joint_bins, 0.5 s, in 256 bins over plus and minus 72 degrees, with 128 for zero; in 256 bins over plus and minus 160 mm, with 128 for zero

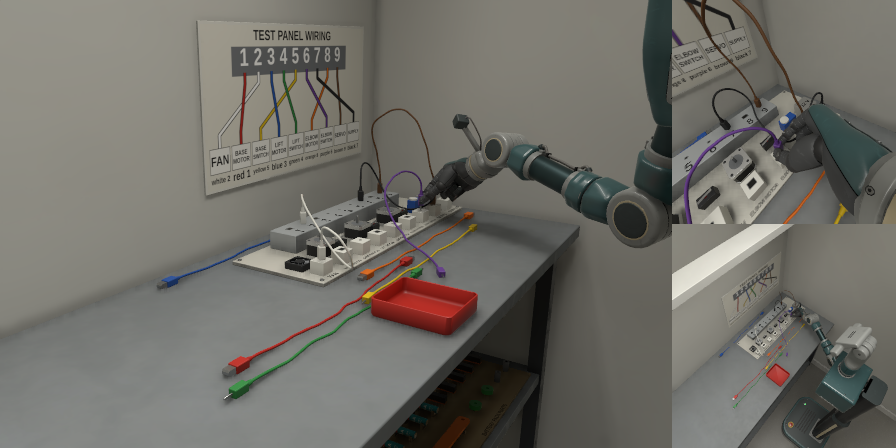R joints 7 13 26 92 16 -48 51, 580 -420 61, 63 32 -71, 46 -89 0, 0, tips 16 36 124, 16 58 126, 6 45 63, -10 43 56, -22 41 51. Torso joints 780. Base. Camera 13 854 399, 51 -81 -28, -85 -53 1

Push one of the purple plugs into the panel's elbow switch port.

128 128 128 126 128 130 127 0 128 128 128 128 128 128 128 128 128 128 128 128 128 128 128 128 128 128 128
